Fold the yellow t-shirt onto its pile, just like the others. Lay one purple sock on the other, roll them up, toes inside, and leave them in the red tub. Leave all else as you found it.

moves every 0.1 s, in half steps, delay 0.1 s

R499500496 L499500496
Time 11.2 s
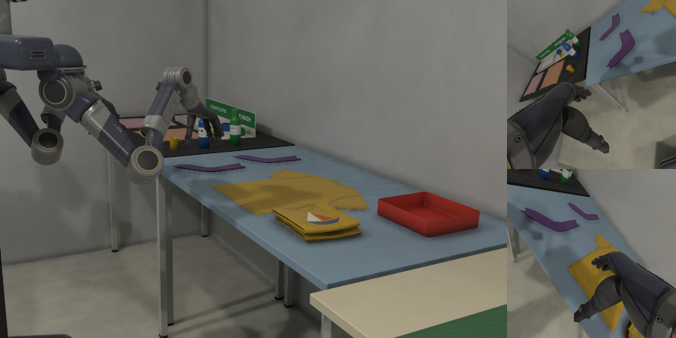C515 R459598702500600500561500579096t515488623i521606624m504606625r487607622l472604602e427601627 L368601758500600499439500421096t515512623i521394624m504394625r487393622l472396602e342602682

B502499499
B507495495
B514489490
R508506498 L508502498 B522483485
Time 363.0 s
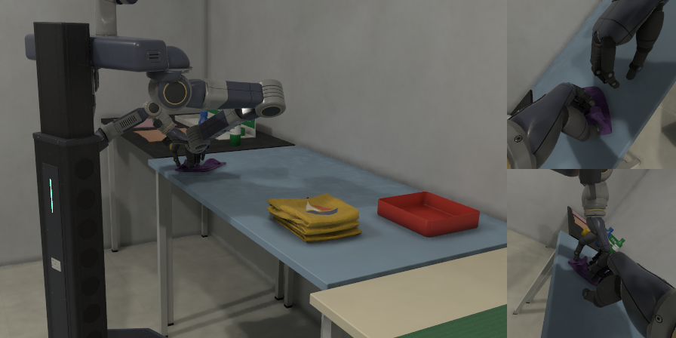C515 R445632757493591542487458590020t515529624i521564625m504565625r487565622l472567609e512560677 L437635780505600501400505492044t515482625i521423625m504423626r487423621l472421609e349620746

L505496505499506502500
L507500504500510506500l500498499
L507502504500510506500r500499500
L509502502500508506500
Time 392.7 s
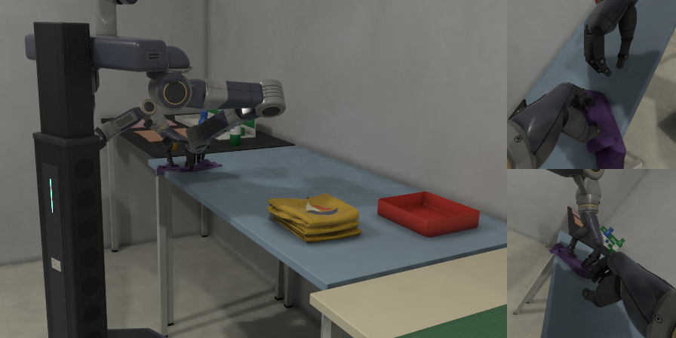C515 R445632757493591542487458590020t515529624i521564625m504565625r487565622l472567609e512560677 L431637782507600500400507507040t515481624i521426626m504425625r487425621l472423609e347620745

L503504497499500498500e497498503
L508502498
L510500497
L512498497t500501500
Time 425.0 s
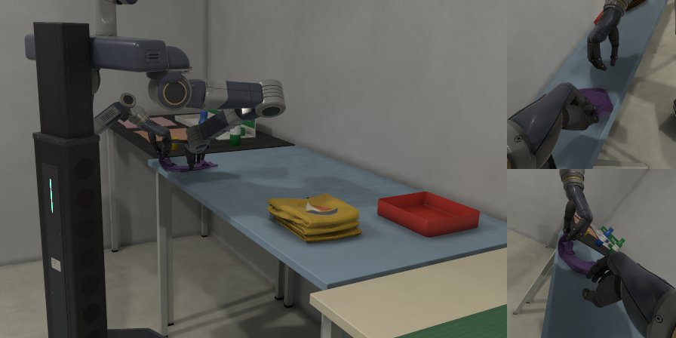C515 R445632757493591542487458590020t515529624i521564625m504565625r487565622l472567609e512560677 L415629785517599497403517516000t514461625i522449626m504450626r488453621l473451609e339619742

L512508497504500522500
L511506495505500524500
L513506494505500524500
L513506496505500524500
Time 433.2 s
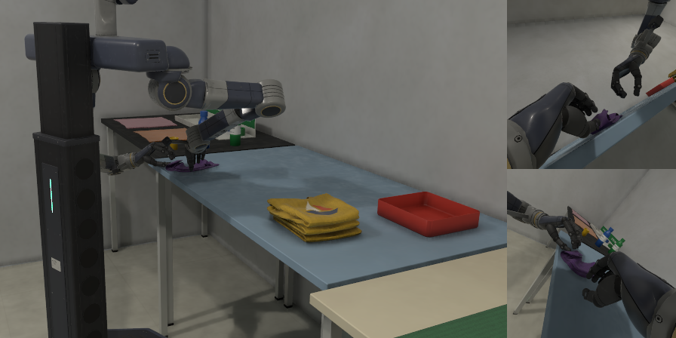C515 R445632757493591542487458590020t515529624i521564625m504565625r487565622l472567609e512560677 L422635784593534485467594506011t515468624i521443626m504442625r488439621l472442610e350626726

L499500498503500520500t500496500i500506500m500505500r500504500l500506500
L499498498503500520500t500496500i500506499m500505500r500504500l500506500
Lt500496500i500506498m500505500r500505500
L499498498501500504500t500496500m500505500r500505500
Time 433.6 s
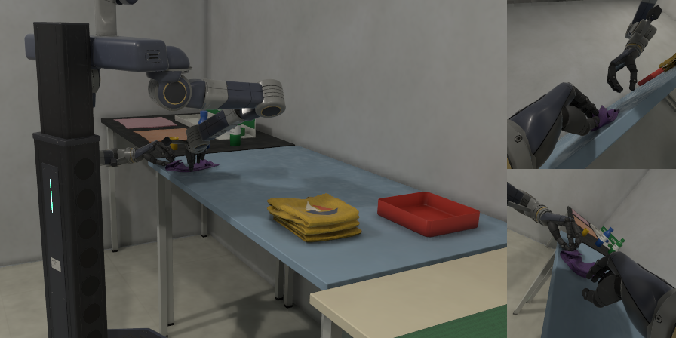C515 R445632757493591542487458590020t515529624i521564625m504565625r487565622l472567609e512560677 L421635785587547486454588507000t515464624i521450625m504448625r488444621l472449610e350626724

Lt500495500m500505500r500505500
Lt500495500i500502500r500505500
L499500498501500502500t500494500r500505500
L501498498501500512500t500493499r500504500
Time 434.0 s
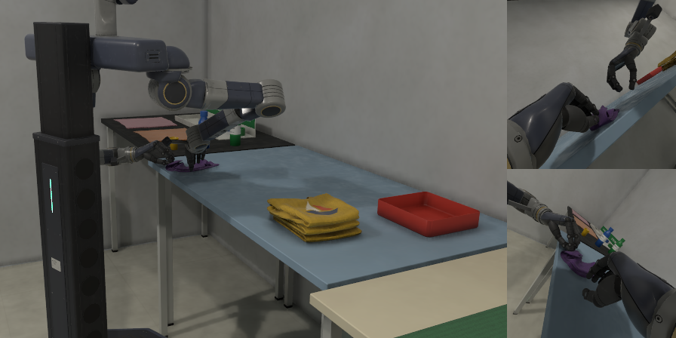C515 R445632757493591542487458590020t515529624i521564625m504565625r487565622l472567609e512560677 L421635785587548486453588508000t515461625i521450625m504453626r487450622l472451610e350626724

L503498497505500524500t500492499e492498500
L506496498506500529500t500492498i499504499m500502499
L506496498505500532500t502482493i498510496m501505497
L505496496505500532500t503472487i498516493m501507496
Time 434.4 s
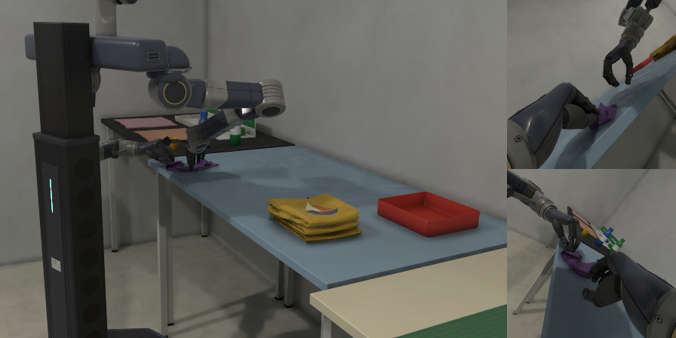C515 R445632757493591542487458590020t515529624i521564625m504565625r487565622l472567609e512560677 L422636785576563488437577510000t515459626i521450626m504453626r487453622l472451610e349626724

L503496497507500531500t504470485i498518492m501508495
L504496499507500531500
L506496498505500532500
L505498496504500530500t505474487
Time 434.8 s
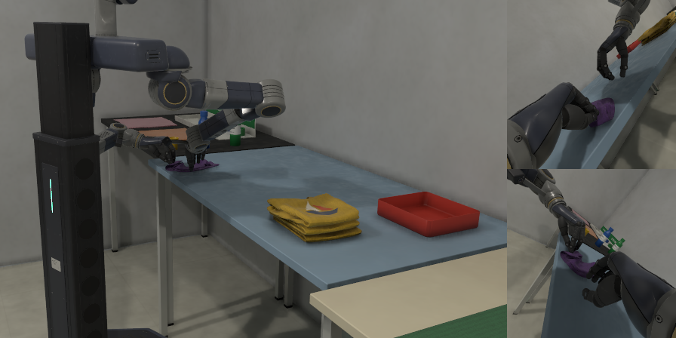C515 R445632757493591542487458590020t515529624i521564625m504565625r487565622l472567609e512560677 L423636785558581490420559513000t513455624i521450625m502454625r487453622l472451610e347625726

L505498496506500529500
L505498496507500531500
L505498496505500532500
L507500496505500532500e479482550
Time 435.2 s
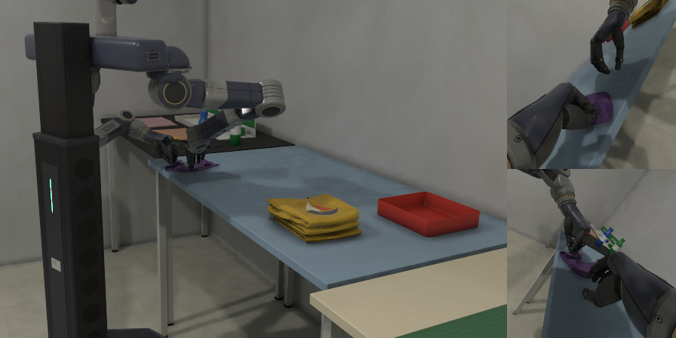C515 R445632757493591542487458590020t515529624i521564625m504565625r487565622l472567609e512560677 L423636784537593494408537515000t513455624i522450625m503454625r487453622l472451610e344624732

L505500496505500532500
L503502497505500532500
L505502496507500531500
L505502496507500533500
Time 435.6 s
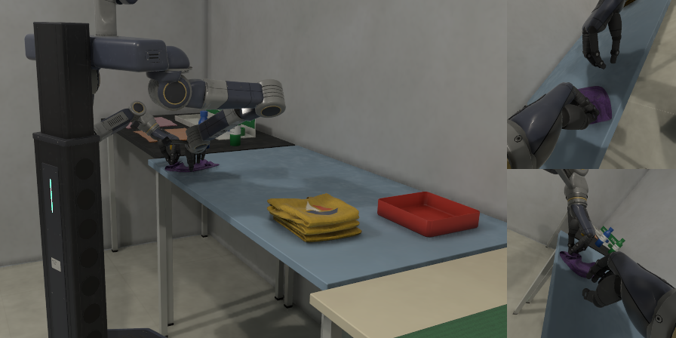C515 R445632757493591542487458590020t515529624i521564625m504565625r487565622l472567609e512560677 L423637784512599497402513516000t513455624i522450625m503454625r487453622l472451610e341619743

L505502496505500532500
L501500498503500518500
hold
hold
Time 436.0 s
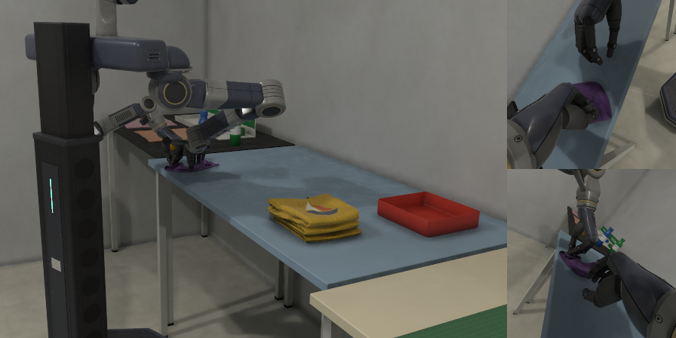C515 R445632757493591542487458590020t515529624i521564625m504565625r487565622l472567609e512560677 L424637784494600501401494516000t513455624i522450625m503454625r487453622l472451610e342615753

L499500498
hold
L500500500498500492500t504478489i498513494m502504497r500498500l500499500
L498498501496500478500t503494496i499500499m501495499r500492500l498492501
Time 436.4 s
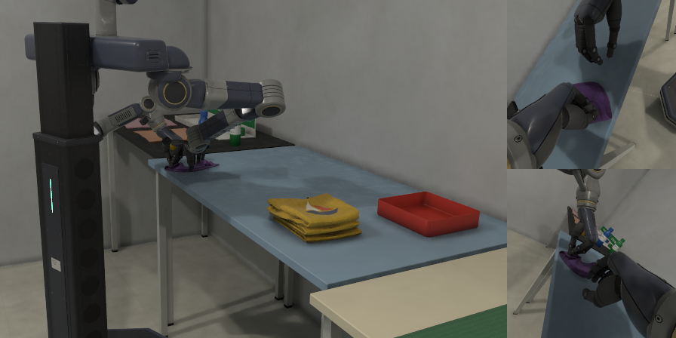C515 R445632757493591542487458590020t515529624i521564625m504565625r487565622l472567609e512560677 L424637784495600501401495516000t513455624i522450625m503454625r487453622l472451610e342615753

L498496499497500476500t502513500i500487500m501480503r499482501l500486501
L499496498499500490500t501518501i499488499m500483501r500485500l500481500
L499500498500500508500t500519502i500483501m500488500r501492499l501488499
L499502498503500524500i499488500m501492499r501493500l501495499
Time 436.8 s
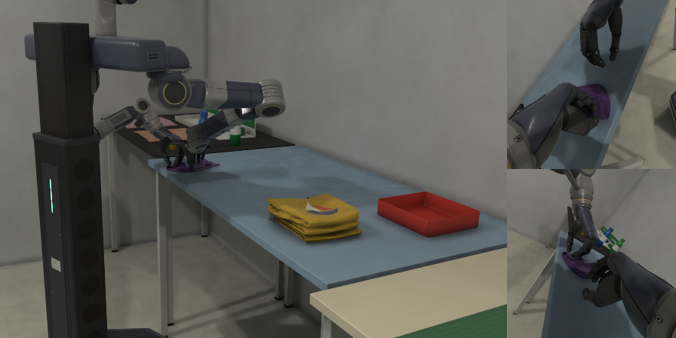C515 R445632757493591542487457590020t515529624i521564625m504565625r487565622l472567609e512560677 L424637784506600499401506516013t515467624i521439625m503437626r487437622l472435610e341618747

L496502499507500533500i499494500l501496499
L493500498507500533500i499497499
L489498499505500526500i500499500
L484498502503500518500
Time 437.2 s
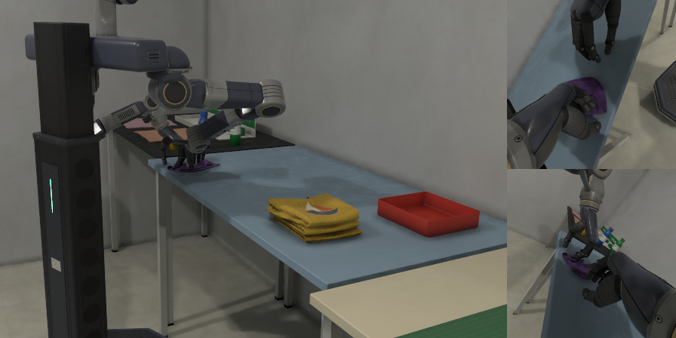C515 R445632757493591542487457590020t515529624i521564625m504565625r487565622l472567609e512560677 L422637784484599503403483516029t515475625i521430625m504432625r488432622l473429609e343613757

L480500503500500506500
L476502503498500494500i500501500e482504486
L473502501498500484500m499500500
L471504502495500476500
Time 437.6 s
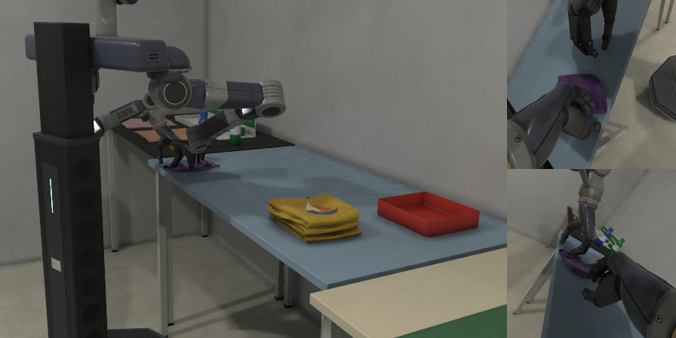C515 R445632757493591542487458590020t515529624i521564625m504565625r487565622l472567609e512560677 L418637785482598503403482516029t515475625i521431625m504431625r488432622l473429609e341611758

L472506504495500468500
L476508503495500466500
L478508502494500464500i500501501
L480508503494500464500
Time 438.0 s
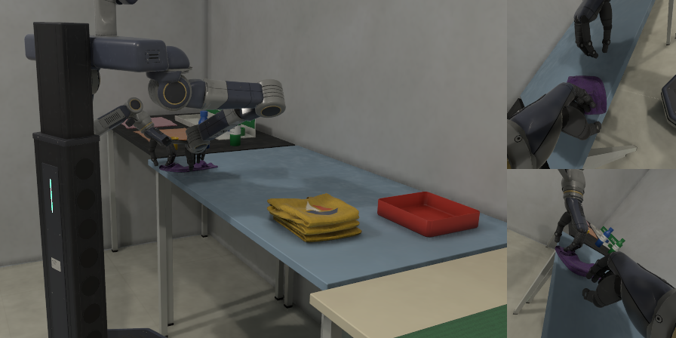C515 R445632757493591542487457590020t515529624i521564625m504565625r487565622l472567609e512560677 L413638786506600498401506516029t515475625i521431625m503432625r488432622l473429609e337618745

L480508503494500464500m501500500
L482508503494500464500i500503500
L484508502496500464500i500503499
L486510502496500464500
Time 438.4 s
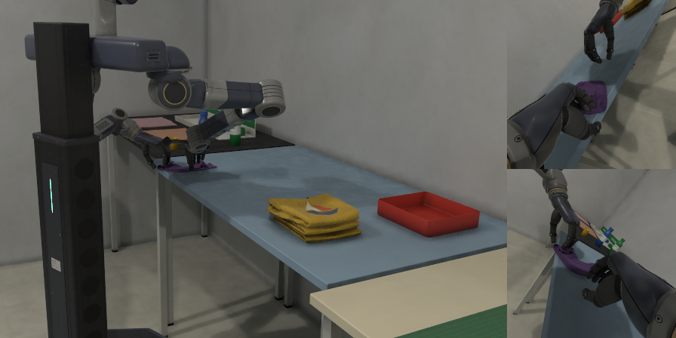C515 R445632757493591542487458590020t515529624i521564625m504565625r487565622l472567609e512560677 L411640787533594494407533515029t515475625i521431626m504431625r488432622l473429609e340622732

L488510501494500464500
L490508501494500464500
L492508500494500464500
L494508500495500466500
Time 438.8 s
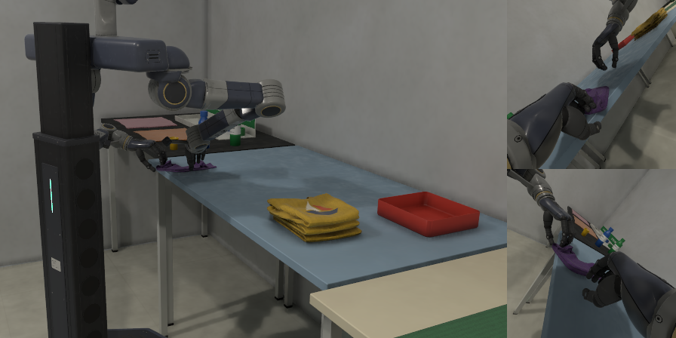C515 R445632757493591542487458590020t515529624i521564625m504565625r487565622l472567609e512560677 L409641787558581490420559513028t515475625i521432625m504431625r488432622l473429609e344625726

L498506499495500474500
hold
L499500498499500498500i500499500
hold
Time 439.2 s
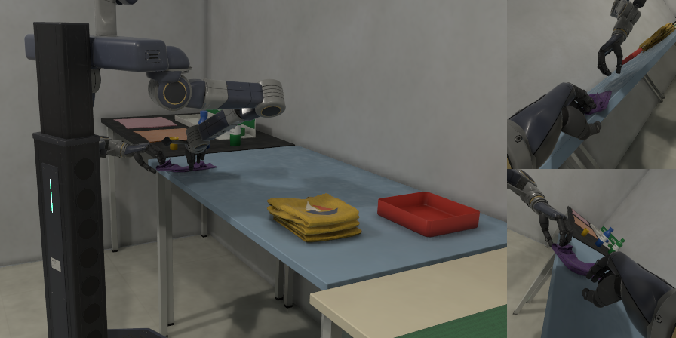C515 R445632757493591542487458590020t515529624i521564625m504565625r487565622l472567609e512560677 L409642787570571488430571512028t515475625i521432625m504431625r488432622l473429609e345625725

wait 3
L498494501500504500500t500502500i500498500m500498500r500498500l500498500e483494515
L495488504500510500500t500506500i500494500m500494500r500494500l500494500
L495486504500512500500
L498486501500510500500
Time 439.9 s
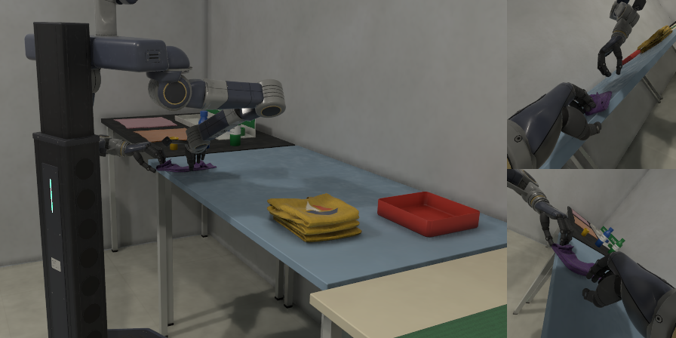C515 R445632757493591542487457590020t515529624i521564625m504565625r487565622l472567609e512560677 L409641788569571486430570514032t515477625i521429625m504429625r488429622l473427609e342624728

L499488502501508502500l500499500
L501490502503508503500
L504494499502508501500
L507500496501506502500
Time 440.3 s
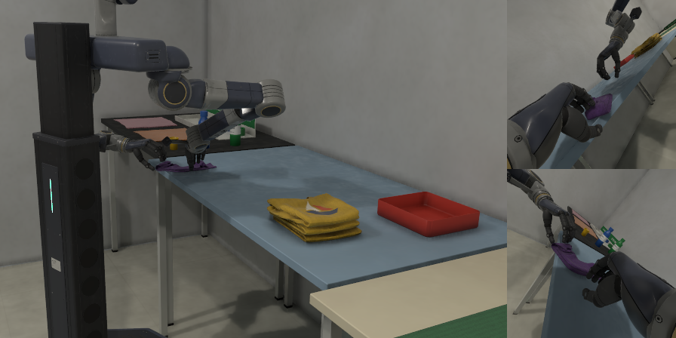C515 R445632757493591542487458590020t515529624i521564625m504565625r487565622l472567609e512560677 L408639788567572481431569520040t515481625i521426625m504426625r488426622l473423609e339622733

L511504495501504502500
L511506495501504502500
L509508495501504504500
L509508495
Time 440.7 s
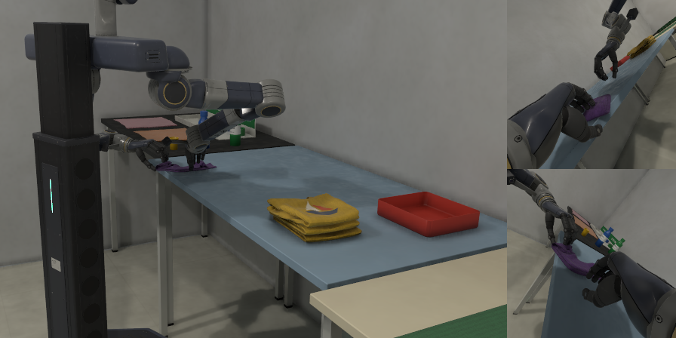C515 R445632757493591542487458590020t515529624i521564625m504565625r487565622l472567609e512560677 L410639788565573479431568523040t515481625i521426625m504426625r488426622l473423609e339621735

L507510496501502502500
L505510496
L503508497
L501506498
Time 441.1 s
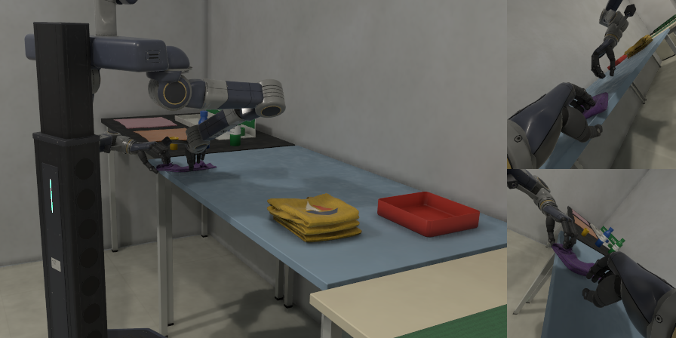C515 R445632757493591542487458590020t515529624i521564625m504565625r487565622l472567609e512560677 L412642787563574478430567524040t515481625i521426625m504426625r488426622l473423609e339621736

hold
L499500498
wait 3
Li500501500m499501500
Lt500495500i500505500m500505500r500505500l500505500
L501500498m500505500
L503500495i500501500m500501500r500505500l500506500
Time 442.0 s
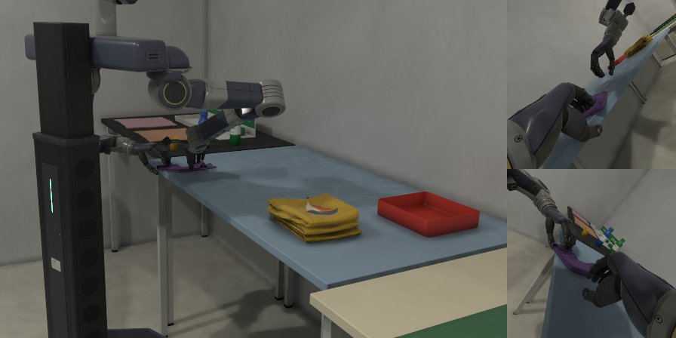C515 R445632757493591542487458590020t515529624i521564625m504565625r487565622l472567609e512560677 L412643787563574478430567524039t515480625i521426625m504426625r488426622l473424609e340621736

L500500494t501490498i500505499m500503499r500505500l500505500
L496500495t500498500i500502500m500501500r500503500l500503500
L494500493499498498500t501494498i500505499m500503499r500503499l500503500
L492502492t500504501i500502500m500502500r500498499l500497500
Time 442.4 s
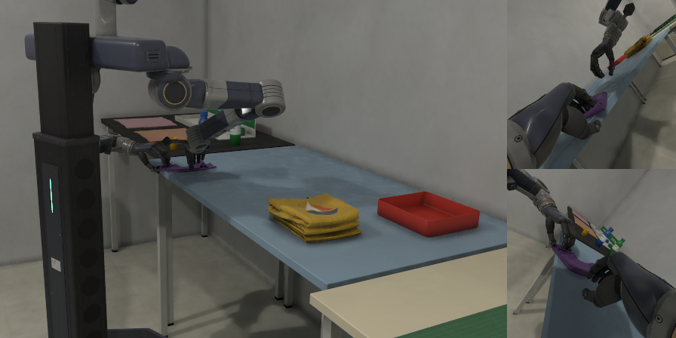C515 R445632757493591542487458590020t515529624i521564625m504565625r487565622l472567609e512560677 L412642786563574478430567524028t515472624i521429625m504428625r488432622l472431609e340622736

L490502494499498498500m500503500r500497499l500497500
L492500494
L492502494500498500500i500502500r500499500
L492502494500498500500t500501500m500503500
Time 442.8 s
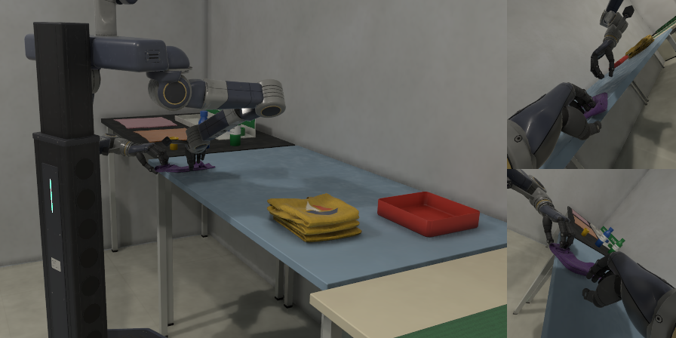C515 R445632757493591542487458590020t515529624i521564625m504565625r487565622l472567609e512560677 L411642785565573479431569523030t515475625i521430625m504429626r488430621l472428609e341622733

L492502494499498498500i500502500
L493502496i500503500
Lm500503499
hold
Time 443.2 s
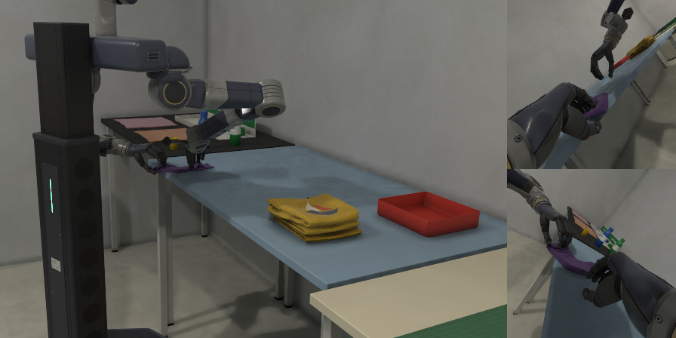C515 R445632757493591542487458590020t515529624i521564625m504565625r487565622l472567609e512560677 L409642785566572479431570521031t515476625i521430626m504430626r488430621l472428609e341623731

hold
L501500498t500494499i500508499m500507499r500504500l500505500
L501498498500500500500t500494500i500507500m500506500
L503496497i500507500m500506500r500504500l500505500
L504496499t500496500i500507499m500506499r500504500l500505500
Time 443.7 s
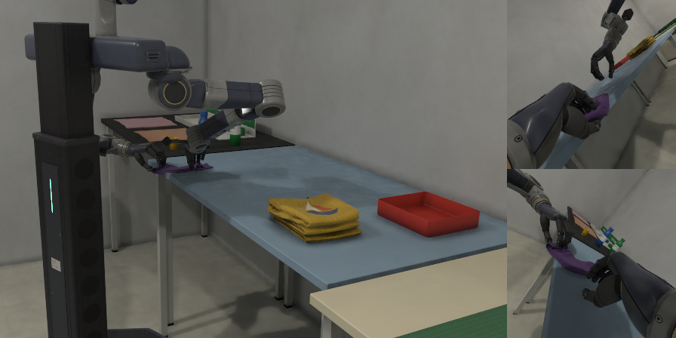C515 R445632757493591542487457590020t515529624i521564625m504565625r487565622l472567609e512560677 L409642784567572479432570522022t515471624i521435626m504433626r488433621l472433609e341623731

L504496499499500498500t500496500i500508499m500506499r500504500l500505500
L503496497t500495500m500506500r500504500l500505500
L503496497i500506500m500505500r500504500l500505500
L503496497t500495500i500506500m500505500r500504500l500505500
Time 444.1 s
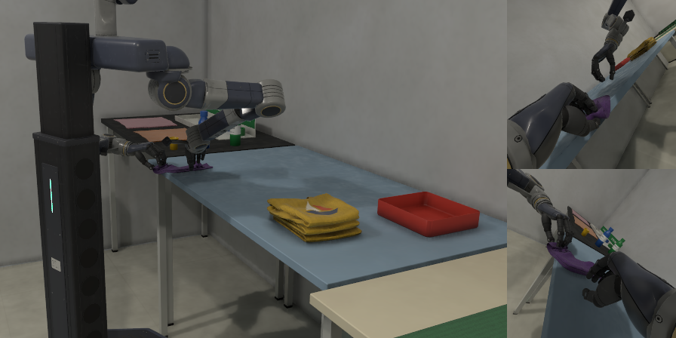C515 R445632757493591542487458590020t515529624i521564625m504565625r487565622l472567609e512560677 L411641784567571479433571521011t515467625i521442626m504439626r488438621l472438609e342623731

L503496497499498498500t500495500i500507500m500506500r500504500l500505500
L502496499t499494500i500508499m500506500r500504500l501505500
L500498500499500498500t499493499i500509498m500507499r500504500l501505500
L499498498t499492499m500507499r500504500l500505500
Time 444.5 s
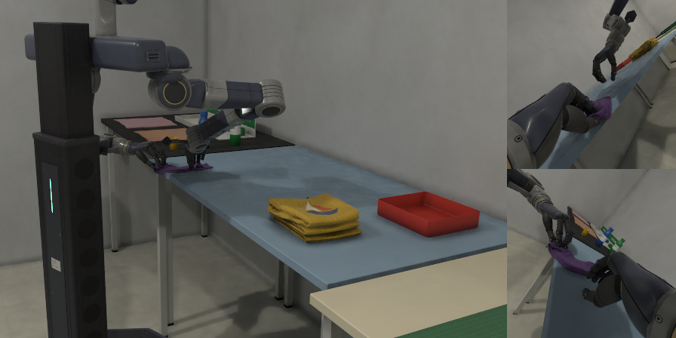C515 R445632757493591542487458590020t515529624i521564625m504565625r487565622l472567609e512560677 L411640784568570479433571521004t515465626i522446627m504444627r488443621l472445609e342623730

Lt500495499i499505499m500508499r500504500l500505500
Lm501508499r500504500l500504500
Lt501483495i498510497m501506497r500507500
Lt502472490i498515494m501508495
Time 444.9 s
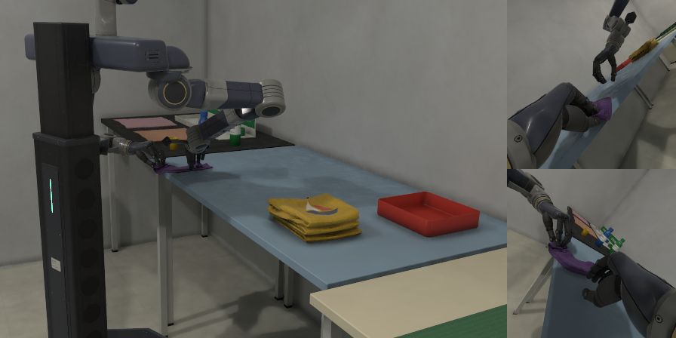C515 R445632757493591542487457590020t515529624i521564625m504565625r487565622l472567609e512560677 L411639784569570479434572521003t515465626i521448626m503447628r488448621l472450609e342623731

Lt503463484i498519491m501510493
hold
Li499521491
hold
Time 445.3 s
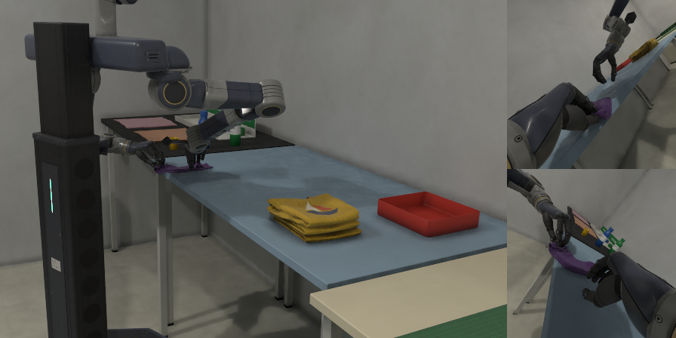C515 R445632757493591542487458590020t515529624i521564625m504565625r487565622l472567609e512560677 L411639784568570479434572521000t516461626i522446627m504447626r488452622l472451609e342623731

Lt503467485
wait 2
L501494498503498510500
L505488496505498517500e490498501
L505484496506498521500
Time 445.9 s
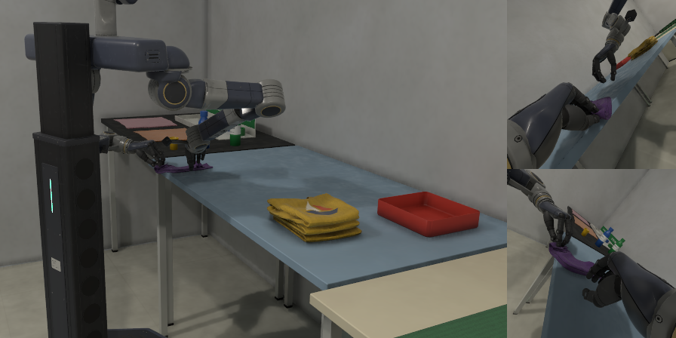C515 R445632757493591542487458590020t515529624i521564625m504565625r487565622l472567609e512560677 L411639784565573480430568521000t516461626i522447627m504448626r488453621l472451609e342623730

L505484496506498521500
L507484496508498521500
L509484495508498523500
L509484493507496525500
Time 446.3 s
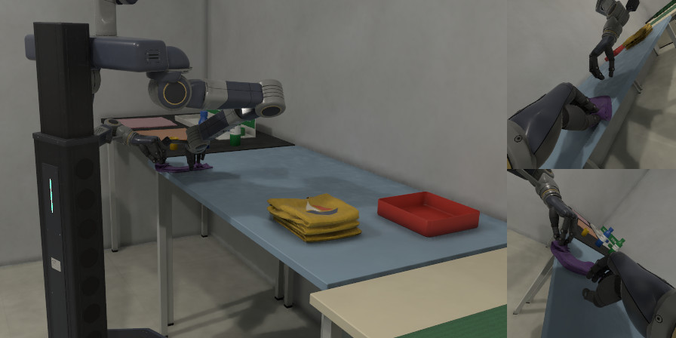C515 R445632757493591542487458590020t515529624i521564625m504565625r487565622l472567609e512560677 L413636784552584485419554523000t516461626i522447627m504448626r488453621l472451609e340623731

L509484493507496525500
L511484495507496525500
L511486495508496527500
L513486494508496527500
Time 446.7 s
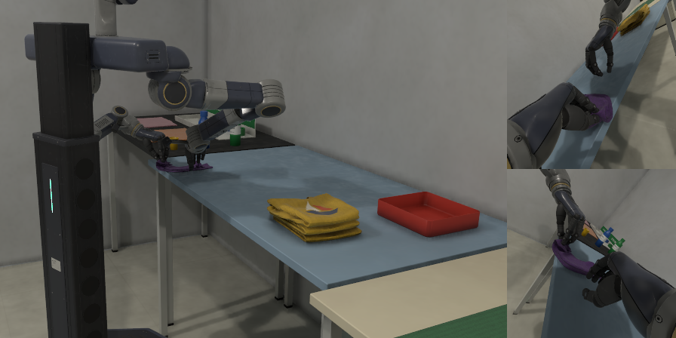C515 R445632757493591542487458590020t515529624i521564625m504565625r487565622l472567609e512560677 L414633783535593491409536523000t516461626i522447626m504448626r488453621l472451609e338621735

L513486494506496528500
L513488494506496529500
L515490494508494529500
L515492494508494529500e499472556
